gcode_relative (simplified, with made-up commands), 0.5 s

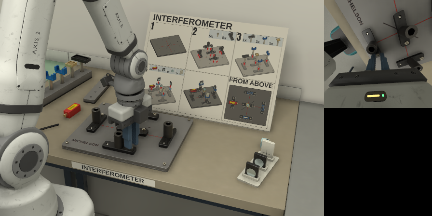R 371 -131 45, 0 0 -100, 91 -41 0, 13. Base. Camera -489 -426 670, 84 21 -50, 25 -97 1

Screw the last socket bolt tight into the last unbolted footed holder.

G91 G1 X-0.6 Y0.4 Z0.7 A-0.2 B0.4 C63.6 S13.5
